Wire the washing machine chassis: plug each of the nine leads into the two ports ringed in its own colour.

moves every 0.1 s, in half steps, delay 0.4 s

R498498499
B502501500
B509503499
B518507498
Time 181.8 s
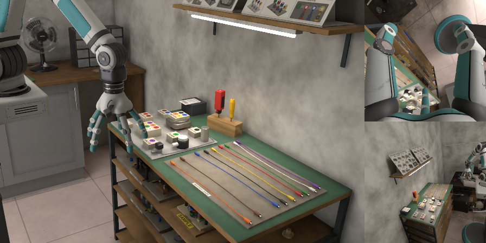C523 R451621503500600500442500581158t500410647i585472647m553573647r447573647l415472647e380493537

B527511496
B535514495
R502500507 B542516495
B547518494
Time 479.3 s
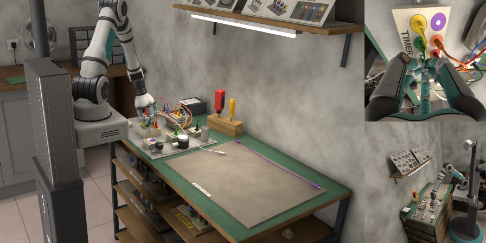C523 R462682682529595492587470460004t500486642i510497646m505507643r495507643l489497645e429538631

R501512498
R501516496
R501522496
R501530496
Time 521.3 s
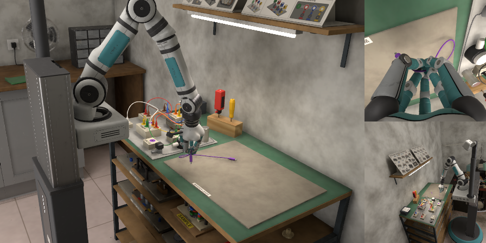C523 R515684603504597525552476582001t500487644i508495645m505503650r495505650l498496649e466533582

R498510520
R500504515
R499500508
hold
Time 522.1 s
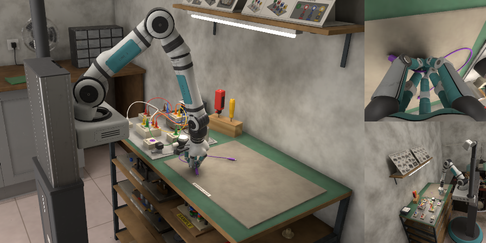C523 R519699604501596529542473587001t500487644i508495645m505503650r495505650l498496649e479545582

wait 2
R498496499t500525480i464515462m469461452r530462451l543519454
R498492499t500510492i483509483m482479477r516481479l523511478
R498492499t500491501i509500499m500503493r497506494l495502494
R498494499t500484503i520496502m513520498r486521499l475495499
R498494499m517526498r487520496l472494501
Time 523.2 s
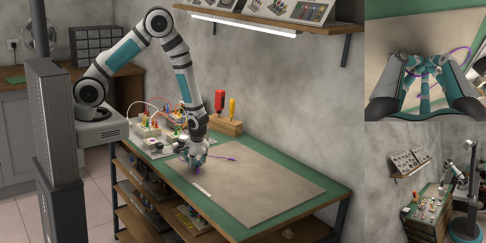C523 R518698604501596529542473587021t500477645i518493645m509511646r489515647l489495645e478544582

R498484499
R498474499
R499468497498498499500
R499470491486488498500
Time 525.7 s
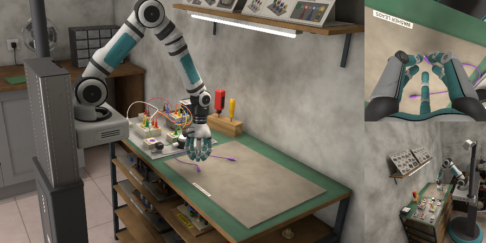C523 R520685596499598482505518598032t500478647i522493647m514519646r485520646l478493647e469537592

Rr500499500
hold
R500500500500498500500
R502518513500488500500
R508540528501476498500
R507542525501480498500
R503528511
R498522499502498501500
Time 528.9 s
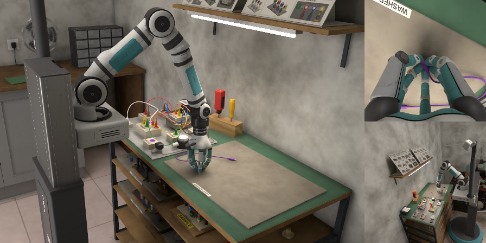C523 R522699598501598482493518598018t500478647i513496647m509512648r491512647l488496648e478546596

R499478497
R499472497t500522484m478470466
R499464497t500523483i462512462m477469465r523470466l539514461
R498462499t500523482i461513461m477469464r523470464l540514459
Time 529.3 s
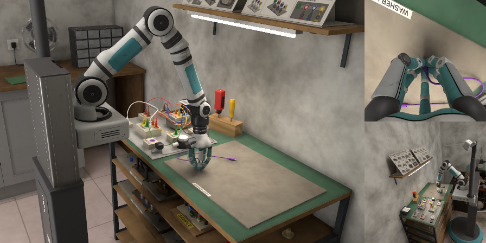C523 R522697598501598482493518598005t500487643i511497646m506508644r494507644l490496646e477545595

R500474500t500524481i461513459m477468462r523469463l540514458
Ri460513458r524469462l541514457
Rt500525480i460513457m476467460r524468461l541515456
R499498497i459513456m476467459r524468460l542515455
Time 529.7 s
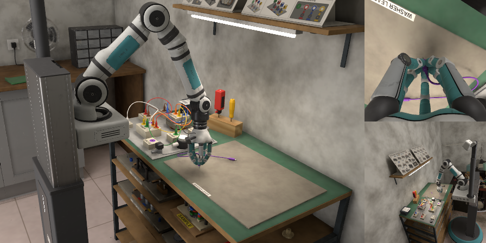C523 R522691598502598482493518598006t500487643i511497646m506508644r494507644l490496646e473541594

R496494501501502498500t500526479i459513455m476467458r525468459l542515454
R479474519499512496500
R461454538501526492500
R445448554500544485500
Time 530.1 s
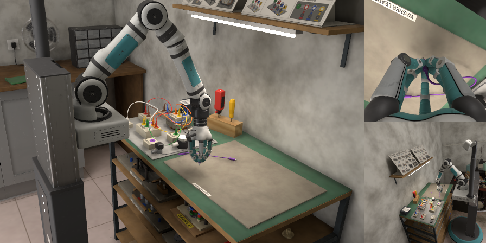C523 R522689598501598482493518598005t500487643i511497646m506508644r494507644l490496646e471539594

R439456560500560481500
R439468558500566479500
R445478554503568478500
R448486551503568478500
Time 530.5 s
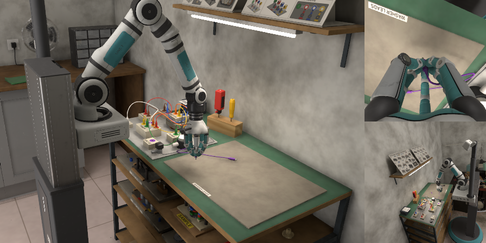C523 R518684602503598482502518598005t500487642i511497646m506508644r494507644l490496646e466535595

R449490549505566478500
R451492547507566477500
R452494546508566475500
R452498544508566475500
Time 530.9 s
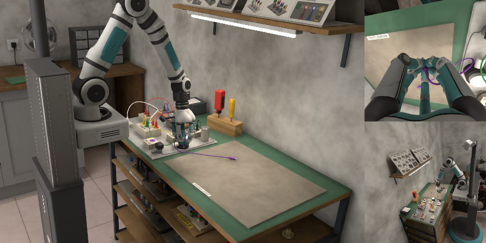C523 R506677614509597479548514587005t500487642i511497646m506508644r494507644l490496646e453529599

R452498546510566476500
R449500547512568475500
R448500551512568475500
R446500550513568473500
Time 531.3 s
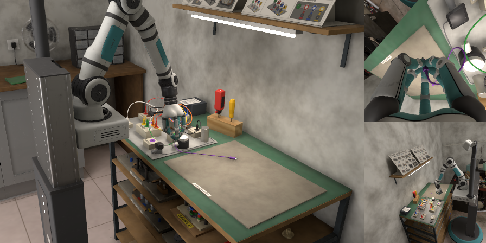C523 R494675626517596476587497549005t500487642i511497646m506508644r494507644l490496646e446528604

R445502554515568473500
R442506557515566473500
R439514560515562473500
R439524558516556476500
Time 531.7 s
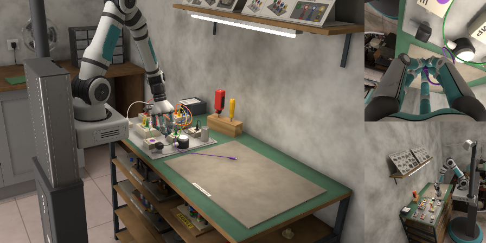C523 R484675637523594474597477502005t500487642i511497646m506508644r494507644l490496646e441528610

R455536542512540483500
R474542521507522492500
R490528505503510497500
R498508499
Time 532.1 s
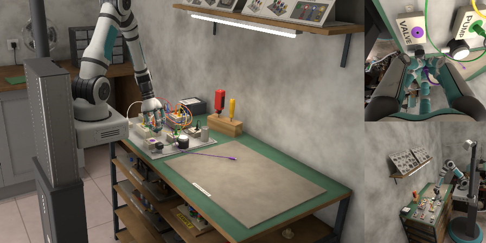C523 R471677650529591471581461456005t500487642i511497646m506508644r494507644l490496646e435531619

hold
R499498497
R501500498
R501508498502500501500
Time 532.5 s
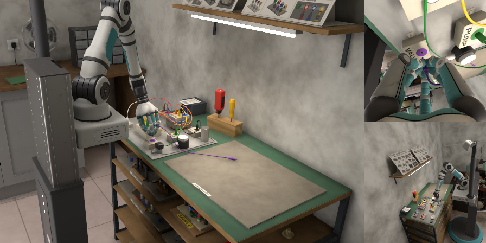C523 R466684655530591470571458443005t500487642i511497646m505508644r494507644l490496646e433537629

R503514499
R501514498
R501512498
R499510497
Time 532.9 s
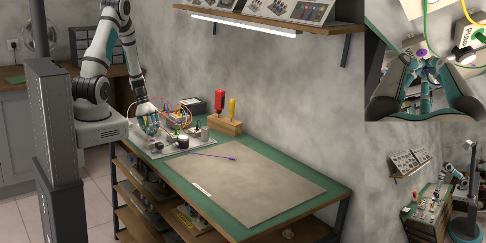C523 R466685655530591471571458443005t500487642i511497646m506508644r494507644l490496646e433537629

R499510497
R499512497
R501516498
R501518496
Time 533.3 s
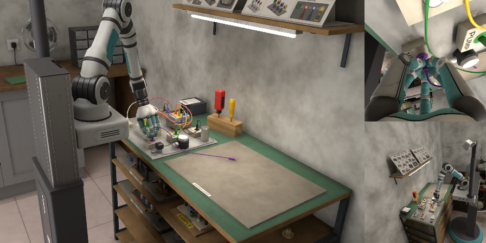C523 R467688655530591471571459443005t500487642i511497646m506508644r494507644l490496646e434539631

R501522496
R504524495
R504526493
R504526493t500523481i459510457m477465458l542512455
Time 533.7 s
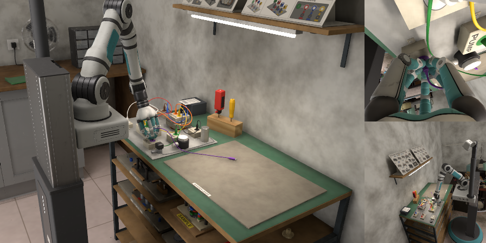C523 R467690655530591471571458443005t500488642i511498646m505508644r494508644l490497646e434540633

R504522493
R504510495
R501498496
R501498496
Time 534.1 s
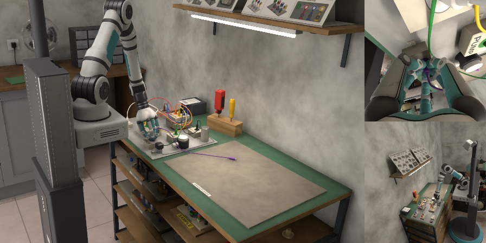C523 R466691655530591472571459443005t500490640i510500644m504510645r495509644l490499645e435541634

hold
hold
R501496498
R501494498
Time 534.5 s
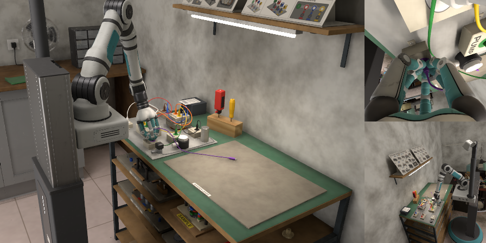C523 R466691655530591471571459443005t500489641i511500645m505509645r494508644l490498645e435541633

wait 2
Rt500521485i462510463m478468463r522469464l539512461
Rt500510495i478504482m488481482r513482483l522506481
Rt500495503i500497498m502501498r499502498l499499497
Rt500490505i509494501m508508502r493509502l490496501
Rt500490505i510495502m508510502r493511502l489496502
Rt500491504i511495502r493510503l489496502
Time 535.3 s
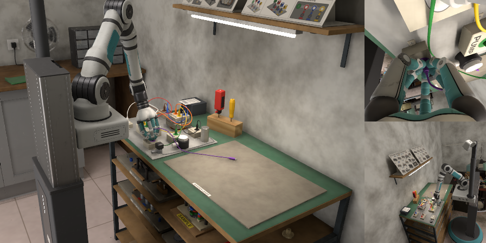C523 R466691655530591471571459443005t500489641i511499645m505509645r494508644l490497645e435541633

R499498497i505498501m503504501r497504501l495499501
R496494501t500492503i501500500l499500500
R496478501t500493503m500499500r501499500l501501500
R498456499t500494503i498501500
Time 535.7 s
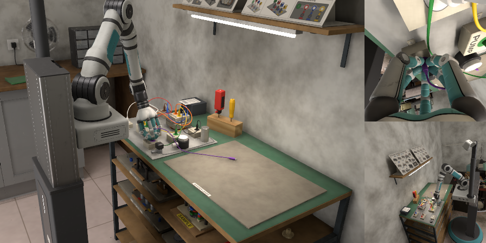C523 R467690655530591471571459443019t500482645i517495645m510514646r489514645l483494646e435540633

R511430493499494502500t500501500m499499500r501499500l501500500
R530408486496484507500t500504498i499500500
R550410480492468512500
R569432476486448517500
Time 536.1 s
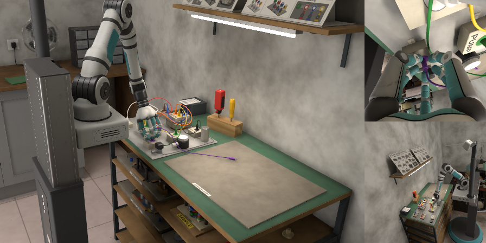C523 R466688655530591471571459443031t500476648i522493646m513518646r486518647l478493646e434539632

R578454472483436520500t500501500
R580470473483430522500
R580480473483428522500
R576488474483426522500
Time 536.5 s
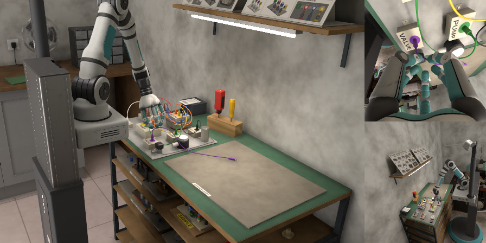C523 R472672653529592473579461453028t500477647i520493646m513517646r487518646l479493646e432530618

R571492474483424520500
R569496476483424520500
R568496478485424520500
R564498476486424519500
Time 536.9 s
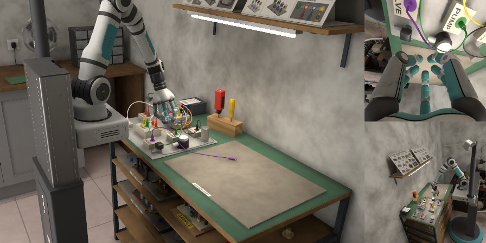C523 R489665648527593476596472501027t500478647i520493646m513517646r487518646l479493646e437527610

R564498476486424517500
R564498476486424517500
R564500476486424517500
R564504476486422517500
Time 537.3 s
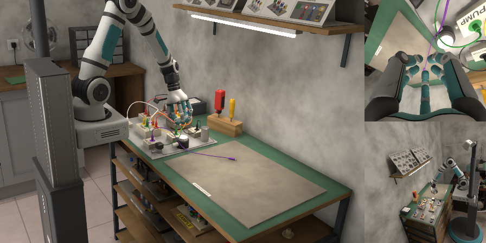C523 R502664644525594479587488549027t500478647i520493646m512517646r487518646l479493646e443528607

R564508476487422515500
R564512476487422515500
R564516476488422513500
R564520476488422513500
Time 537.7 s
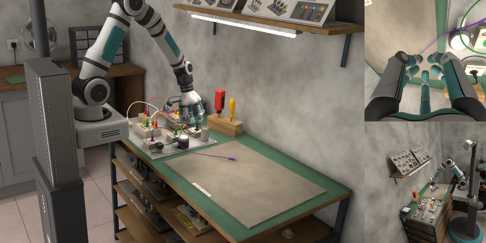C523 R518664639523596483542506591027t500478647i520493646m512517646r487518646l479493646e450530605

R564526476490422512500
R567534475490422512500
R569544474491422510500
R571556474491422510500
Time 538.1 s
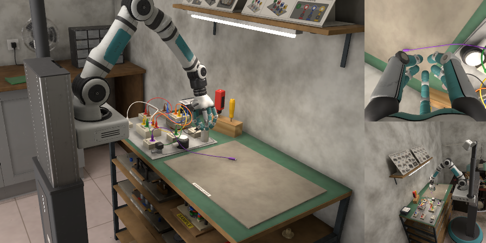C523 R532667635520597486485517598027t500478647i520493646m512517646r487518646l479493646e458534604

R569562476491430508500
R559560479494446504500
R543548484497464503500
R521524492
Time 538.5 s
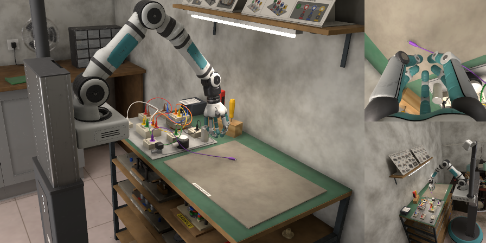C523 R546674630518598490434520573027t500478647i520493646m512517646r487518646l479493646e470541604

R506504496
R499496497501500498500
hold
R498508499
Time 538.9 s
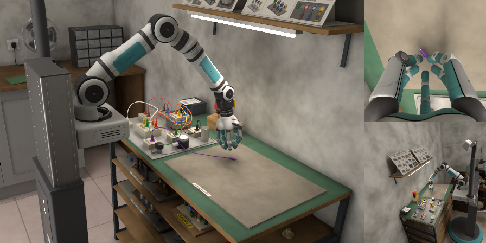C523 R559687626516598493410518540027t500478647i520493646m512517646r487518646l479493646e481553603

R496526501500496500500
R496540501
R497540501501498498500
R498532499
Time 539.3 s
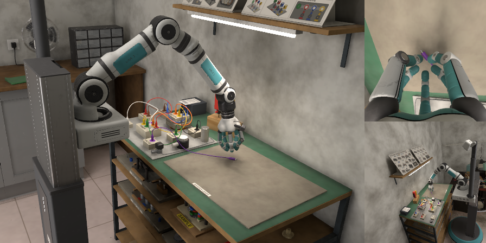C523 R560688626517598493409518538027t500478647i520493646m512517646r487518646l479493646e482554603

R496522499
R499516497
R499508497
R501504498
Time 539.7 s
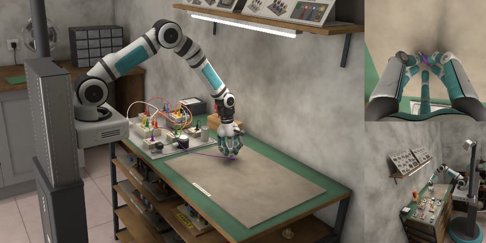C523 R559695626517598493409518536027t500478647i520493646m512517646r487518646l479493646e485558604

R501502496
R504502495
R506504496
R506502496
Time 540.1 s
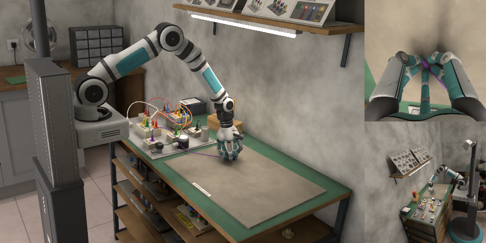C523 R559699626518598494409519536027t500479646i520493646m512517646r487518646l479493646e486560605

Rt500498501
hold
hold
R499500497i498501500m499498500r501498500l502501500
